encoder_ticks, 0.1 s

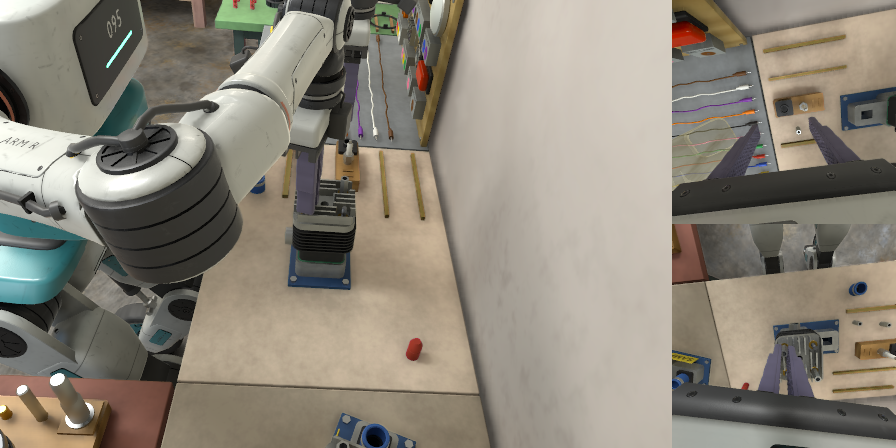R joints 106 30 -93 107 -75 91 -90, 406 -92 162, 0 -1 -100, 23 97 -1, 10. L joints 123 42 -122 102 -68 77 -129, 461 220 139, 0 0 -100, 0 -100 0, 86. Torso joints 278. Base. Camera 417 -621 644, 4 71 -70, 100 2 8
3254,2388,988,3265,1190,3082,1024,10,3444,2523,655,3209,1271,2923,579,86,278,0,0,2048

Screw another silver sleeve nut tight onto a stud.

3280,2386,958,3266,1208,3057,1326,0,3445,2523,655,3209,1271,2923,578,86,278,0,0,2048
